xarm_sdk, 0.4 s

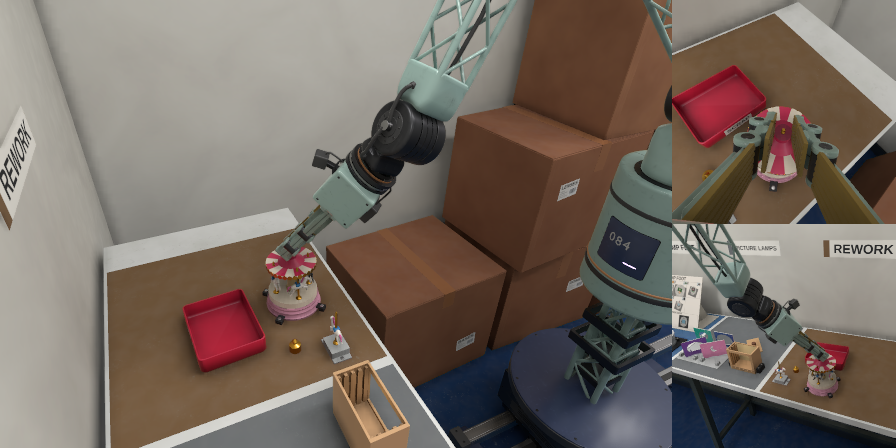R 914 -194 155, 44 -45 -78, -71 -70 0, 22. Camera 1135 501 668, -35 -76 -54, -91 42 0
arm.set_servo_cartesian([913.9, -194.1, 154.6, 179.7, -39.1, -45.3])
arm.set_gripper_position(108)

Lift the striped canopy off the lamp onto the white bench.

arm.set_servo_cartesian([914.0, -194.2, 170.6, 179.8, -39.1, -45.3])
arm.set_gripper_position(53)
